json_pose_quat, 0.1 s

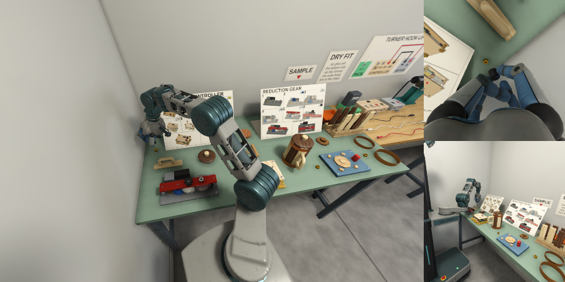R 648 207 129, 17 23 -96, 21 94 27, 0, tips 0 29 121, 20 0 160, 0 30 158, -19 0 160. Base. Camera 16 133 699, 65 -26 -71, -37 -93 0
{"arm": {"position": [0.648, 0.207, 0.129], "rotation": [0.071, 0.114, 0.983, 0.127], "gripper": 0.000, "thumb": [0.000, 0.029, 0.121], "index": [0.020, 0.000, 0.160], "middle": [0.000, 0.030, 0.158], "ring": [-0.019, 0.000, 0.160]}, "base": [0.000, 0.000, 0.000]}

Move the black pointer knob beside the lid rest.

{"arm": {"position": [0.639, 0.179, 0.172], "rotation": [0.103, 0.122, 0.986, 0.055], "gripper": 0.001, "index": [0.017, 0.000, 0.159], "ring": [-0.016, 0.000, 0.158]}}
